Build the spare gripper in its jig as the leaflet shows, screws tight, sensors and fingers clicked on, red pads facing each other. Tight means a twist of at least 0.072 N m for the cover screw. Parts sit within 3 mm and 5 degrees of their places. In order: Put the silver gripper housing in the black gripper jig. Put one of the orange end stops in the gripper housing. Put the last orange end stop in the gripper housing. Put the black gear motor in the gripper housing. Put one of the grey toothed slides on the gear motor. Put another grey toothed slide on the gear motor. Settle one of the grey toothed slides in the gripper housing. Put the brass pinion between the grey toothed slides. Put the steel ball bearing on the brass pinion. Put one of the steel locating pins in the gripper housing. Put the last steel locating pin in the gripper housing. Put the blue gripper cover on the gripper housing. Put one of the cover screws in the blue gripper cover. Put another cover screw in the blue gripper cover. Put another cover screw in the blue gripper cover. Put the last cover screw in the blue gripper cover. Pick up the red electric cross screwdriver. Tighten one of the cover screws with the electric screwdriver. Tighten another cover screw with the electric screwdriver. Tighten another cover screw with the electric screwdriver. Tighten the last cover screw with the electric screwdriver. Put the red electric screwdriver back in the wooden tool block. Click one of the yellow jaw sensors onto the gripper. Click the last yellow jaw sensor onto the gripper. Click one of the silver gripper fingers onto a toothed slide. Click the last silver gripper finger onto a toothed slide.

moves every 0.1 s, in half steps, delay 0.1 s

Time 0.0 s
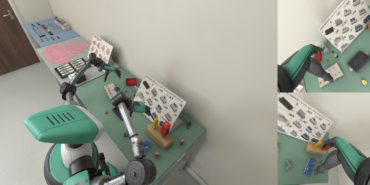C544 R493682395500600499591501541096t515488623i521606624m504606625r487607622l472604602e496652305 L443685486500600500408500460096t515512623i521394624m504394625r487393622l472396602e361695467

hold
L500488500
L500472500
L500458498
L500454498
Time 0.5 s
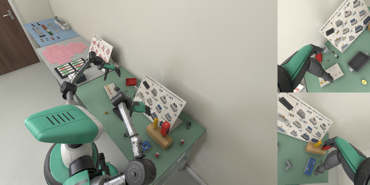C544 R493682395500600499591501541096t515488623i521606624m504606625r487607622l472604602e496652305 L443680486500600500408500460096t515512623i521394624m504394625r487393622l472396602e364692468

L500458500
L500466500
L500478500
hold
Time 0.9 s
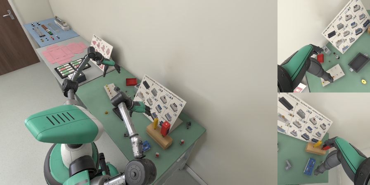C544 R493682395500600499591501541096t515488623i521606624m504606625r487607622l472604602e496652305 L444673486500600500408500460096t515512623i521394624m504394625r487393622l472396602e367688469

hold
hold
R498492498 L498492498
R496478498e500492502 L496478498e494480498
R496464498500500498500e498478502 L496464498500500498500e488460494
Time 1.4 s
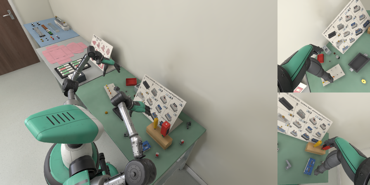C544 R493680395500600499591501541096t515488623i521606624m504606625r487607622l472604602e496652306 L443671486500600500408500460096t515512623i521394624m504394625r487393622l472396602e367686469

R496450498e494464500 L496450498e484444492
R496444498e492460500 L496446498e486438492
R500444498e490458500 L498442498502500500500e488434492
R502452500e490460498 L502450500e488438492
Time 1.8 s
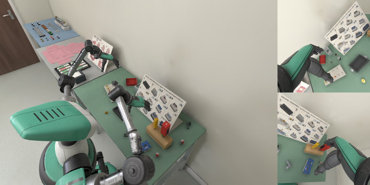C544 R492668395501600499591500541096t515488623i521606624m504606625r487607622l472604602e494643306 L442659485501600500408501460096t515512623i521394624m504394625r487393622l472396602e364673467

R504462500e492464498 L502462500e488450494
R502466500e494466498 L502466502e488454494
R500460500e494464498 L502462502e488448494
R500458502e494462498 L500458500e488442492
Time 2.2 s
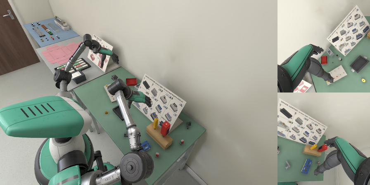C544 R493660395500600499591500541096t515488623i521606624m504606625r487607622l472604602e493635306 L443651486500600500408500461096t515512623i521394624m504394625r487393622l472396602e362661466

R502466500e494464498 L500464500e486446492
R504480500500500502500e498474496 L502478502e488460494
Re502490500 L504494502498500502500e494480498
Le500494500
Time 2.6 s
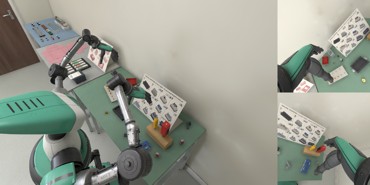C544 R493655395500600499591501541096t515488623i521606624m504606625r487607622l472604602e492630305 L443645486500600500408500460096t515512623i521394624m504394625r487393622l472396602e359653464

L502502500500500500500
hold
hold
B500501499
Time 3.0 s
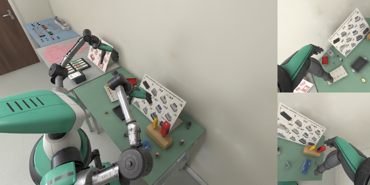C544 R493655395500600499591501541096t515488623i521606624m504606625r487607622l472604602e492630305 L444646486500600500408500461096t515512623i521394624m504394625r487393622l472396602e359653464

B499504494
B497511485
L498500504 B496519474
B495527464
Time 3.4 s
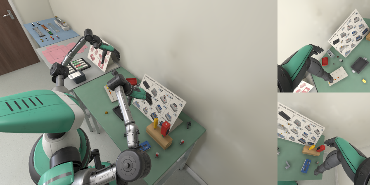C544 R493655394499600499593501537096t515488623i521606624m504606625r487607622l472604602e488630305 L448645487500600500406500465096t515512623i521394624m504394625r487393622l472396602e362653470

B494533456
B493538449
B493541444
B492544441
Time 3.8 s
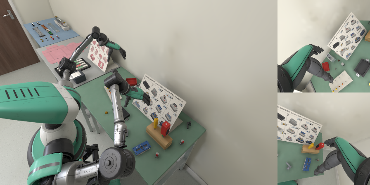C544 R491655394500600499597501523096t515488623i521606624m504606625r487607622l472604602e473630306 L459646493500600500402500479096t515512623i521394624m504394625r487393622l472396602e373653488

B492545439
B492545439
B493543442
R502500500 B493540447
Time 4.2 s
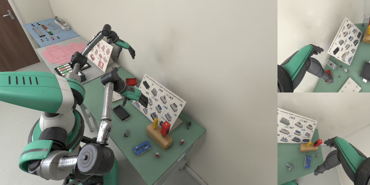C544 R488655393499600499600501507096t515488623i521606624m504606625r487607622l472604602e459630309 L473646496500600500400500495096t515512623i521394624m504394625r487393622l472396602e385653502

B494535453
B495529461
B496522470
B496515480
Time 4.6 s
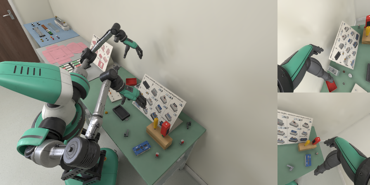C544 R487655394499600499600501493096t515488623i521606624m504606625r487607622l472604602e443630315 L486646497500600500400500509096t515512623i521394624m504394625r487393622l472396602e402653517

B498507490
hold
hold
hold
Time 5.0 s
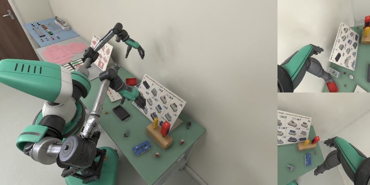C544 R486655393499600499600501491096t515488623i521606624m504606625r487607622l472604602e441630315 L487646497500600500401500510096t515512623i521394624m504394625r487393622l472396602e403653519

hold
hold
hold
hold
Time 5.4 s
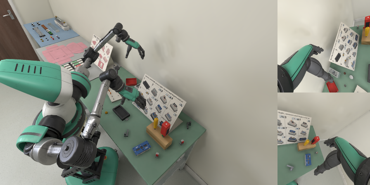C544 R486655393499600499600501491096t515488623i521606624m504606625r487607622l472604602e442630315 L487646497500600500401500510096t515512623i521394624m504394625r487393622l472396602e403653519

hold
hold
hold
hold
Le492492500
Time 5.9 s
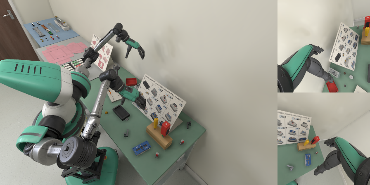C544 R486655393499600499600501491096t515488623i521606624m504606625r487607622l472604602e442630315 L487646497500600500401500510096t515512623i521394624m504394625r487393622l472396602e403653519

hold
Le488482498
Le482480498
Le478474496
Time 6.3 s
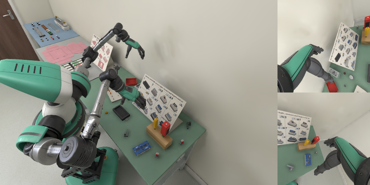C544 R486655393499600499600501491096t515488623i521606624m504606625r487607622l472604602e442630315 L487646496500600500401500510096t515512623i521394624m504394625r487393622l472396602e400649519

Le476474496
Le472468494
Le470462490
L498498502
